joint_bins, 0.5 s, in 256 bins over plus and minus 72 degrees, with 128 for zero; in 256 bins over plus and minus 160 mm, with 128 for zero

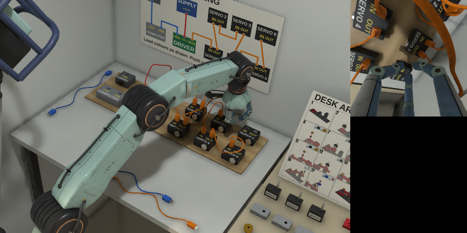R joints 19 32 51 10 72 -19, 651 -175 91, 23 3 -97, 97 -1 23, 22, tips 0 -19 147, 17 9 147, -16 10 147. Torso joints 56. Base. Camera -564 -673 1152, 66 40 -64, 56 -83 5

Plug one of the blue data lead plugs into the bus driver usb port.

128 154 73 124 168 133 40 128 128 128 128 128 128 128 128 128 127 128 128 128
